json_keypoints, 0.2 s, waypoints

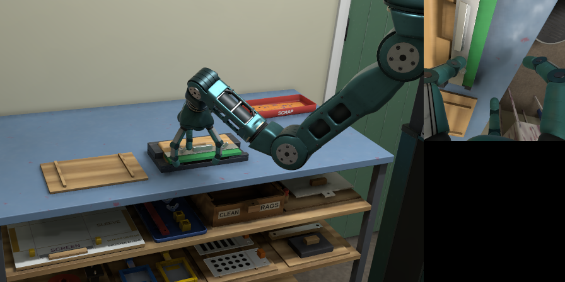R 358 -412 62, 0 0 -100, 18 98 0, 103, tips 0 -60 152, 52 30 153, -52 30 152. Base. Camera 921 876 772, -39 -82 -43, -91 40 7
{"arm": {"points": [358.8, -411.7, 182.5, 347.2, -472.6, 62.6, 369.4, -351.1, 62.3], "thumb": [0.0, -60.2, 152.3], "index": [52.1, 30.1, 152.6], "middle": [-51.7, 29.9, 152.5]}, "base": [0.0, 0.0, 0.000]}

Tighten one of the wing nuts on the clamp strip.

{"arm": {"points": [361.0, -409.7, 182.3, 349.3, -470.9, 62.4, 371.6, -348.7, 62.2], "thumb": [0.0, -60.2, 152.2], "index": [52.7, 30.3, 152.5], "middle": [-51.8, 30.4, 152.4]}, "base": [0.2, 0.0, 0.000]}
